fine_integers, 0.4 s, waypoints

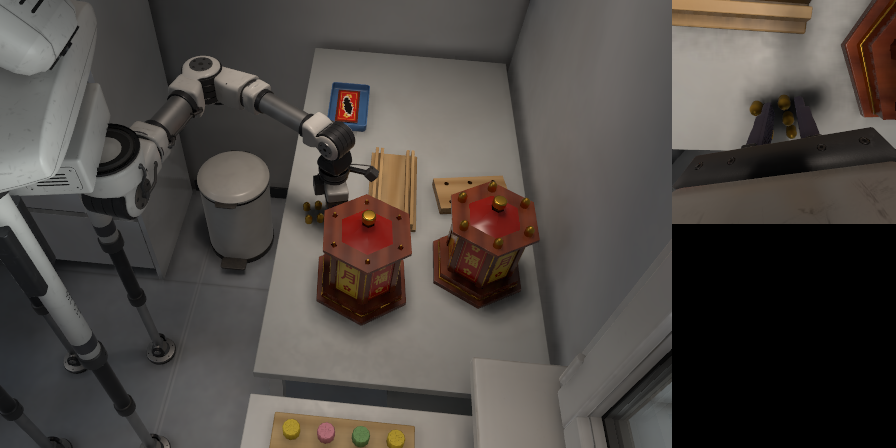R 670 104 30, 0 -1 -100, 10 -100 1, 30. Base. Camera 564 -792 1102, 8 62 -78, 100 -9 3
67047,10444,2967,31301,1527,12,2978,0,0,0

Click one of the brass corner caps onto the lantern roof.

67031,10443,1594,31310,1530,28,2978,5,2,0
